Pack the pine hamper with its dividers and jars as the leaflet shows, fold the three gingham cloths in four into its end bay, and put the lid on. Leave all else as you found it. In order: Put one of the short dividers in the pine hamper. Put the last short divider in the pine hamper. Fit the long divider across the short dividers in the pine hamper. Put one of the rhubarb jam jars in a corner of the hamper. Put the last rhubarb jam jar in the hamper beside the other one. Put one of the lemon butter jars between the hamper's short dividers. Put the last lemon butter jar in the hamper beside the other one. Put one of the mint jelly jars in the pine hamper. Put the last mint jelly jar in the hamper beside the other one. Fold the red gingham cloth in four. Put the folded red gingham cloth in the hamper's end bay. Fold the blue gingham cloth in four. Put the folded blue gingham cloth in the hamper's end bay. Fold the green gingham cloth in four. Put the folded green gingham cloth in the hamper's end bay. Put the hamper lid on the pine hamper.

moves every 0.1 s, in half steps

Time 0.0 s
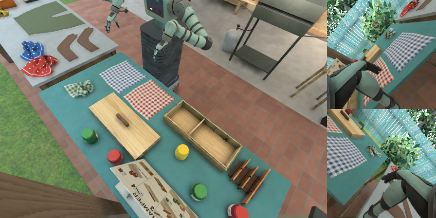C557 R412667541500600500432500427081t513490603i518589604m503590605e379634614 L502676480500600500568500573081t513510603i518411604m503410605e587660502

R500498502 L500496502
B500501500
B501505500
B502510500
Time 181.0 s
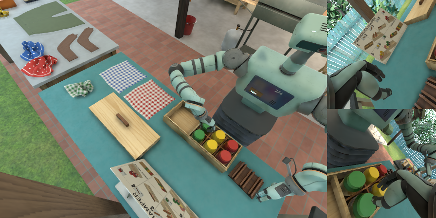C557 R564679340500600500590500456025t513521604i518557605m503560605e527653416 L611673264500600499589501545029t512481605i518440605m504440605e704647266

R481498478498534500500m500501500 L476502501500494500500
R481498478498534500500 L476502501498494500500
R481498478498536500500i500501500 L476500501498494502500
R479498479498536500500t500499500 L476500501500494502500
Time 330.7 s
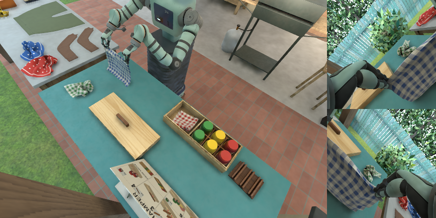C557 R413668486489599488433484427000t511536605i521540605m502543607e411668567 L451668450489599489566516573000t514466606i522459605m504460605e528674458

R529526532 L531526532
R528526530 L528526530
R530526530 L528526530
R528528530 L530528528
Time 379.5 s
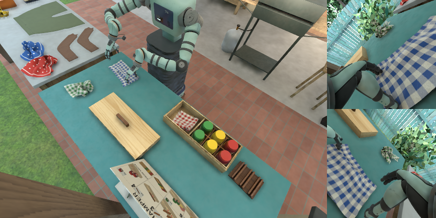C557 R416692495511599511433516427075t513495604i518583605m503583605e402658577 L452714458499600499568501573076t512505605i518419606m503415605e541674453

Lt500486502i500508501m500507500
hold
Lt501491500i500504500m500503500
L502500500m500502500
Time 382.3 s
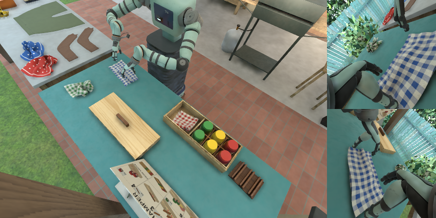C557 R424696496502600507475507403075t513495604i518583605m503583605e403663585 L447704459501600500590499544075t513504605i517418606m504417605e540666448

R520504497496472499500 L487486506500536500500
R518504498496472501500 L487486506500536500500
R518504496496472501500 L487486506502536500500
R518504496496472501500 L485486506500536500500
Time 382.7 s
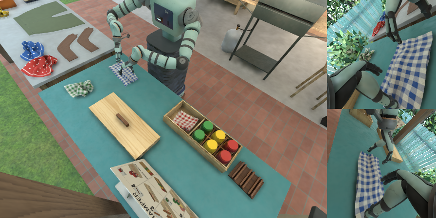C557 R428697495501600505497505400075t513495604i518583605m503583605e404664586 L444702461501600500599499517075t513504605i517418606m504417605e539662446

R518504498496474501500 L485486506500536500500
R518504496496474501500 L487486508500536500500
R517504494496472501500 L487488510500536500500
R519504491498472500500 L485494512500536500500
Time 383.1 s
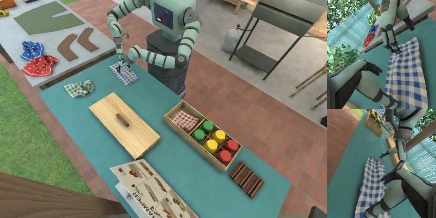C557 R431699494499600502518502402075t513495604i518583605m503583605e405665585 L441700462502600499599498490075t513504605i517418606m504417605e535659446

R521506489500472498500 L484500514502536500500
R522508485500472498500 L484504516500536500500
R520508483498472500500 L484506518500536502500
R522508483498472500500 L484508518500534502500
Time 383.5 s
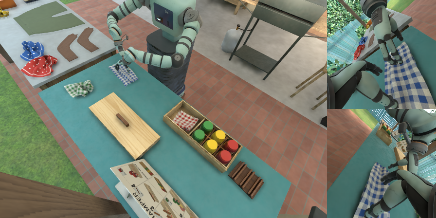C557 R436701491500600501539501408075t513495604i518583605m503583605e406666581 L437701465501600499593499463075t513504605i517418606m504417605e530659448

R522508483500472500500 L482508519500534500500
R522508483500472500500 L483508521500536500500
R522508483500472500500e514510468 L485508520500536500500
R520508483500474500500 L486508518500532500500
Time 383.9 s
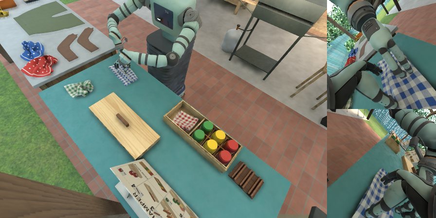C557 R440704487500600501558501418075t513495604i518583605m503583605e408667574 L432704469501600500579499439075t513504605i517418606m504417605e522659452

R518506485500478500500 L488506514500528500500
R513502490500484500500 L491502511498520500500
R509500495500490500500 L495500509498512500500
hold
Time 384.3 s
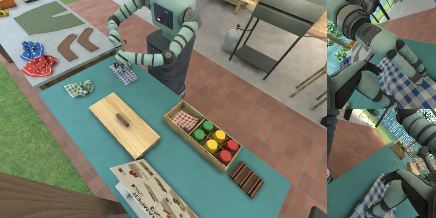C557 R443705484500600501568501426075t513495604i518583605m503583605e409667570 L430705471501600499568498427075t513504605i517418606m504417605e516659455

hold
hold
R502500500 L502500500
R502502500 L502502500
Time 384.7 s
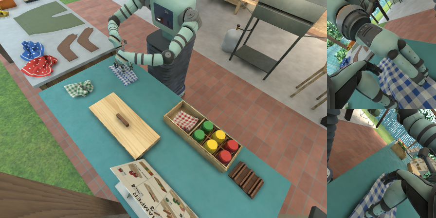C557 R443706484500600501568501427075t513495604i518583605m503583605e410667569 L430706471501600499568498427075t513504605i517418606m504417605e516659456

R502506500 L502506500
R502508500498500502500 L504508499
R502512500 L504512501500502502500
R502514500 L502514500
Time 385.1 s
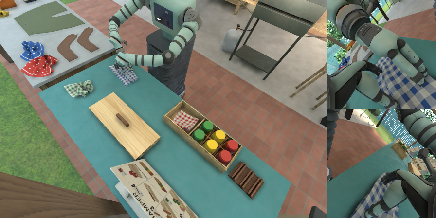C557 R443709483499600501568501427075t513495604i518583605m503583605e410669570 L430709471501600499568499426075t513504605i517418606m504417605e516660456

R500516500 L502514500
R500516500 L502514500
R502512500 L502512500
R502510500 L502510500
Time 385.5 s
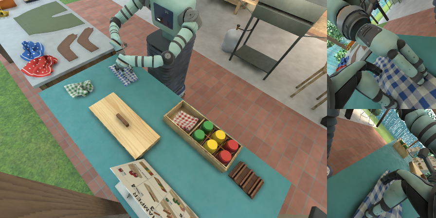C557 R443712483499600501568501427075t513495604i518583605m503583605e412671570 L430712471501600499568499426075t513504605i517418606m504417605e516662458

R502506500 L504506499
R502502502 L504504499
R502500502 L502500502
hold
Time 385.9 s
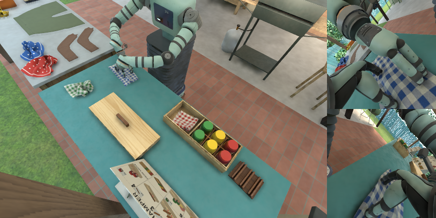C557 R443713483499600501568501427075t513495604i518583605m503583605e412671570 L430713471501600499568499426075t513504605i517418606m504417605e516663458

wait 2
L502498502
R500500502 L502500500
R500502502 L502502500
R502502500 L502504502
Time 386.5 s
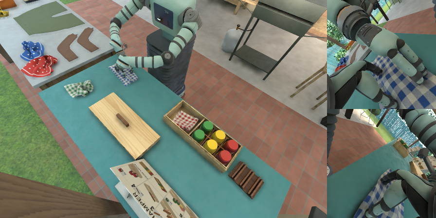C557 R443714483499600501568501427076t513495604i518583605m503583605e412671570 L430714471500600499568499426075t513504605i517418606m504417605e516663458

hold
R500502500
Rt500502500i500499500m500499500 Lt500499500m500501500
R500502502t500507501i500496501m500498500 Lt500494501i500503501m500503501
R500504502t500512501i500492501m500496500 Lt500489502i500506501m500505501
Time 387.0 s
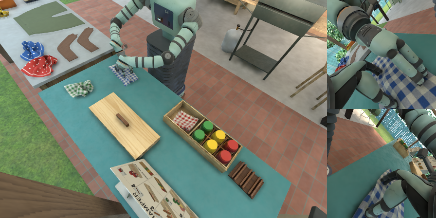C557 R443714483499600500568501427072t513497605i518582606m503582605e413672570 L430714471500600499568500426073t513503605i517418606m503417605e516663458

Rt500513501i500491501m500495500 Lt500487502i500508501m500506501
R500502502t500510501m500495501
Rt500509500i500493500m500495500 L502502500t501492500
Ri500494500m500496500 Lt501493500i500503500m500502500
